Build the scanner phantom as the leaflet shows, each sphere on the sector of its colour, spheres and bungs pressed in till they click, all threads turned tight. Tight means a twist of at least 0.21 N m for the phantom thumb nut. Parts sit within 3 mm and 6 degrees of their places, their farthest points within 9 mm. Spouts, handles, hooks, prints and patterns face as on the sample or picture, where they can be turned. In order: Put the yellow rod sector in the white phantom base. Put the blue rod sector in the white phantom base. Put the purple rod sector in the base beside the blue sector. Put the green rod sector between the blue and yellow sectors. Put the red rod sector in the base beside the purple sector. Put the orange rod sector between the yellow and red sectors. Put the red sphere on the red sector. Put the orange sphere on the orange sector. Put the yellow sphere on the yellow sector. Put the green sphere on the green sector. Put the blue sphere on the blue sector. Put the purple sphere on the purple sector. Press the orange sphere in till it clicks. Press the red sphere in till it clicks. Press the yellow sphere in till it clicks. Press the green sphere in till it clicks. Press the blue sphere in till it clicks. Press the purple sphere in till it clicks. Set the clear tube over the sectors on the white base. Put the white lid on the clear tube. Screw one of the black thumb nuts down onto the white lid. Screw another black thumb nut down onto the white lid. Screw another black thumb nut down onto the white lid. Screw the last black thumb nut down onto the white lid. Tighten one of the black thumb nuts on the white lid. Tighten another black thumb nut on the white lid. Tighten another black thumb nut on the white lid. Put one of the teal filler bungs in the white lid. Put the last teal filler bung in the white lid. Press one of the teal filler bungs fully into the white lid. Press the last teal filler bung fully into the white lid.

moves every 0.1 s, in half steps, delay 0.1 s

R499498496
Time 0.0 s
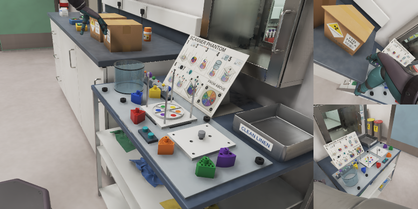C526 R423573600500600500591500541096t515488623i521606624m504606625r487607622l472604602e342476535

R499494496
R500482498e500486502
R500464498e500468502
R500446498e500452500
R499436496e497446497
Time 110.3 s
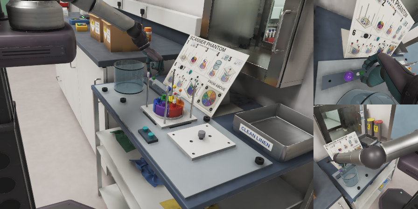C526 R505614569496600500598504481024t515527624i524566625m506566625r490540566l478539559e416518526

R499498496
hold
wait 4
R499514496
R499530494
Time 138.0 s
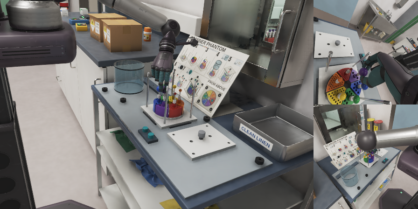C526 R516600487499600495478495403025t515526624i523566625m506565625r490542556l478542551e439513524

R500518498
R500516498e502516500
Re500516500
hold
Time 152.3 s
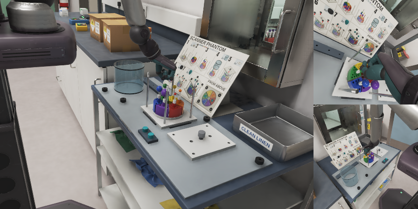C526 R515602504500600499593500537000t535565602i521542564m505540564r490538559l478538555e469466494

R495536497502462502500
R497528497502476502500
R499522494500488500500
R499522496
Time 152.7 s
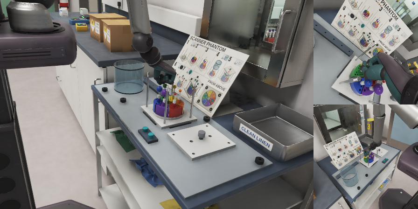C526 R514608504500600500582500557000t535565602i521542564m505540564r490538559l478538555e478470490

R497524495
R495524495
R490532492
R490538490
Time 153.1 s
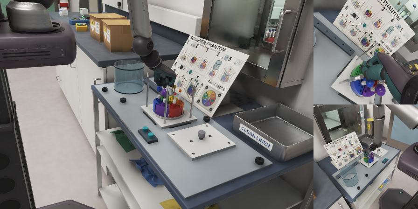C526 R515610504501600501582498557000t535565602i521542563m505540563r490538559l478538555e479473491

R487542489i500500501
R485546487i500500502
R483548487
R483550487i500500503m500501503
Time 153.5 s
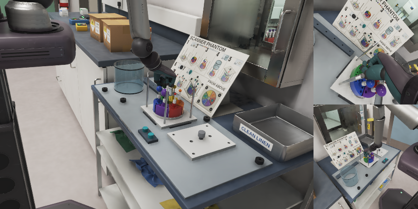C526 R515610504503600503582496557000t535565602i521542561m506540562r490538559l478538555e479474491

Rm500501504
Ri500500504
hold
Rm500500505
Ri500499504
R485542489i500499505
R488530490m500500505
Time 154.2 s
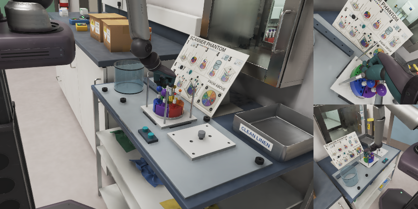C526 R515610504504600503582495557000t535565602i521542562m506540562r490538559l478538555e479474491

R492516492
R497500495m500500504
R497484497495496505500
R500472498497490503500
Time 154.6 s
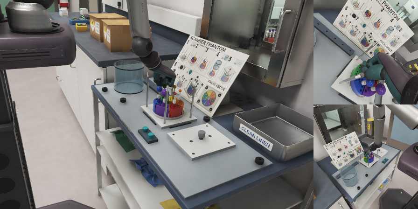C526 R514609503501600501582499557000t535565602i521542565m506540566r490538559l478538555e478471490

R500460498498478502500i500500499m500501499
R497456495500464502500m500500497e514458442
R493464489500448500500i500500498e528466422
R489480478500436500500e542482413
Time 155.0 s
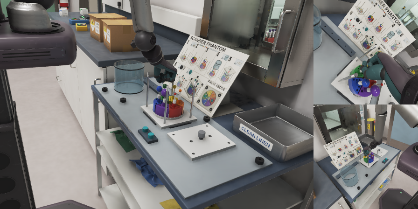C526 R514603504500600500572500570000t535565602i521542565m506540565r490538559l478538555e480464480

R483498469500428500500i500500499m500500499e551500409
R480512464500426502500e552514419
R478518464500430502500e542522439
R478518466502438502500e532524462
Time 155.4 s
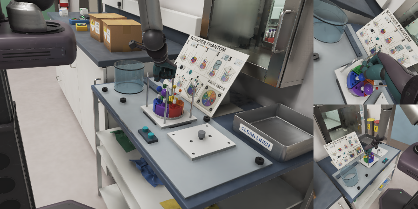C526 R512602499500600499535501593000t535565602i521542564m506540564r490538559l478538555e488465466

R482518473502452502500e523524483
R487520480500468502500e519524494
R493520489500482500500
R497520495500492500500
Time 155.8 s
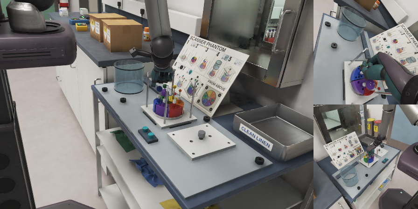C526 R509606494500600500508500600000t535565602i521542564m506540564r490538559l478538555e492469464

R497522497
R495522497
R492528494
R492536492
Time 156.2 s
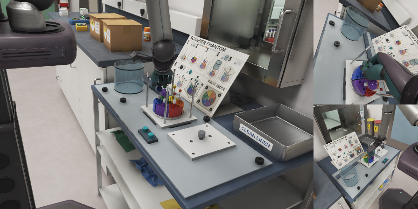C526 R509608495501600501506499600000t535565602i521542564m506540561r490538559l478538555e493471464

R490542490
R489544488m500500505
R488548484m500501506
R488550482m500501508
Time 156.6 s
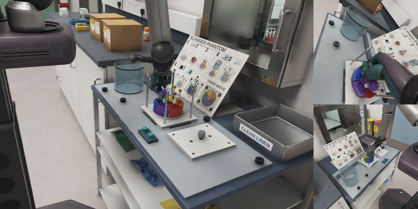C526 R509608495502600503506497600000t535565602i521542564m506540558r490538559l478538555e494472464

R488552482
Rm499501509
Rm499501510
Rm500501511
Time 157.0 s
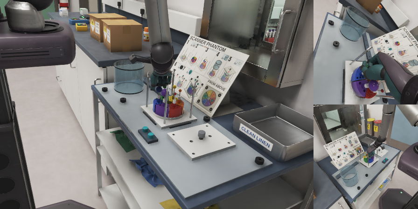C526 R509608495503600504506496600000t535565602i521542564m505540558r490538559l478538555e494472464

hold
Rm500501512
R502502500500500500500m500501513
hold
Rm500501511
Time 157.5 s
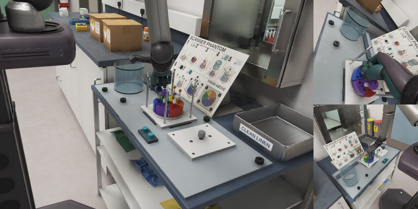C526 R509608495503600504506496600000t535565602i521542564m505540566r490538559l478538555e494471463

Rm500502507
hold
Rm500500505
Rm500500503
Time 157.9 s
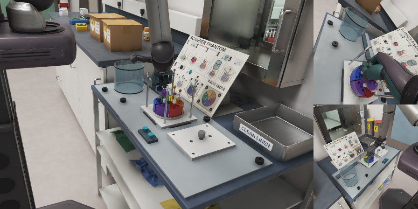C526 R510607495503600505506495600000t535565602i521542564m506540569r490538559l478538555e494471463

R494510499495500505500
R491508496490500508500m499500502
R495500489490498508500
R501492479493496504500m500501503
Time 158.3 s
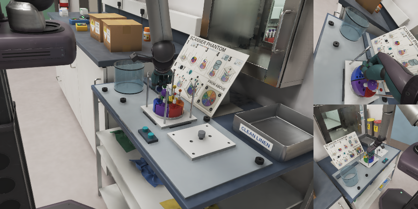C526 R509607494500600501506499600000t535565602i521542564m505540568r490538559l478538555e493470464

R513488464496492501500m500501502
R521488448498486500500m500501497
R523494448498486500500m500500495
R518504459500490500500m501500495
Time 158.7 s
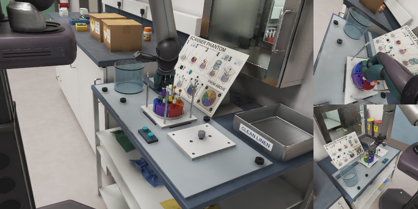C526 R512606487500600499499501600000t535565602i521542564m505541567r490538559l478538555e493469462

R509512477500494500500
R504518489
R499522494
R497530495m500499501
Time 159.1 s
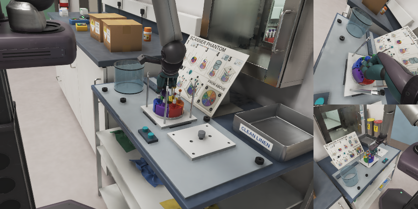C526 R514607485500600500496500600000t535565602i521542564m506541562r490538559l478538555e495471461

R494536493m499499502
R492542490
R491548486
R490552484m500500506
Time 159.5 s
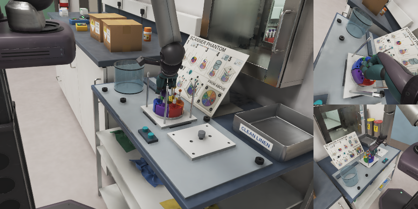C526 R514608486502600502496498600000t535565602i521542564m505540559r490538559l478538555e495472461

R490556482
R487558480m500501508
R504502499500500500500m500501509
Rm500501510
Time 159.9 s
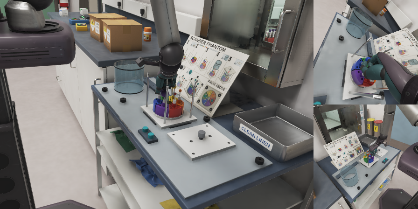C526 R514607486503600502495498600000t535565602i521542564m505540560r490538559l478538555e495472460

Rm500501509
Rm500500506
hold
R498506498m500500504
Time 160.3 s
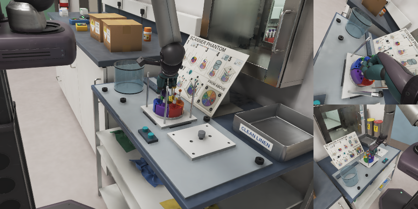C526 R514607486503600503495497600000t535565602i521542564m505540565r490538559l478538555e495472460

R496504493495502505500
R497498486494504508500m500501503
R498486490494508508500m500500502
R501472496497516505500m500500501
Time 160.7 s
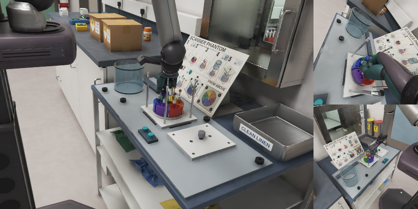C526 R514606485500600500498500600000t535565602i521542564m505540568r490538559l478538555e494471461

R504468509500534502500m500500498
R508470519502554500500m500500496
R510476528504572499500
R513476530503580497500
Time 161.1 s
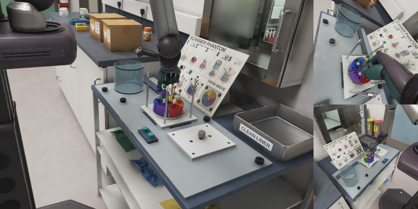C526 R516601488499600501526499596000t535565602i521542564m505540565r490538559l478538555e491465460

R513476530503584497500
R513476530503584497500e457478573
R512478528503580497500
R512480524503570495500
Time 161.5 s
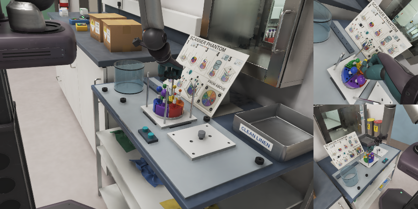C526 R518597494501600504570497571000t535565602i521542564m505540564r490538559l478538555e484460469

R510486516501554496500
R507488513501538496500
R503494505500522498500
R502496502
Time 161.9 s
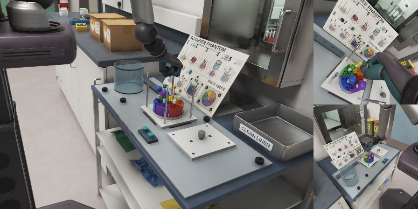C526 R520595497504600504587495550000t535565602i521542564m505540564r490538559l478538555e476459480

hold
hold
hold
hold
Rt499495506i499495511m500499504
